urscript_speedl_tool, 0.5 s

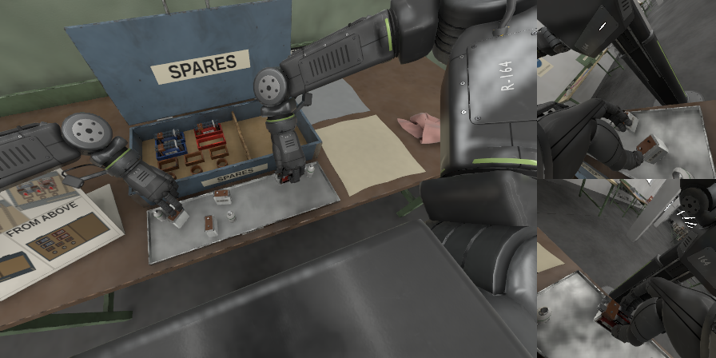R 56 419 283, -3 100 4, 37 5 -93, 21, tips 13 20 105, 21 53 106, 6 54 105, -8 36 47, -18 35 42. L -242 442 201, 5 100 -3, -88 6 48, 39, tips 13 -14 104, 20 -65 106, 5 -65 106, -8 -33 55, -18 -33 50. Base. Head -20 58. Camera 544, 0 85 53, 100 0 0

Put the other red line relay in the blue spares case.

speedl(in_tool([-0.020, -0.048, -0.015, -0.02, 0.03, 0.68]), a=5) # right
rq_move(235) # right
set_thumb([0.000, 0.000, 0.000]) # right
set_index([0.000, 0.000, 0.000]) # right
set_middle([0.000, 0.000, 0.000]) # right
set_ring([0.000, 0.000, 0.000]) # right
set_little([0.000, 0.000, 0.000]) # right
speedl(in_tool([0.000, 0.002, 0.012, 0.00, 0.00, 0.00]), a=5) # left
rq_move(131) # left
set_thumb([0.000, 0.000, 0.000]) # left
set_index([0.000, 0.000, 0.000]) # left
set_middle([0.000, 0.000, 0.000]) # left
set_ring([0.000, 0.000, 0.000]) # left
set_little([0.000, 0.000, 0.000]) # left
set_base([0.000, 0.000, 0.000])
set_head([0.00, 0.00])
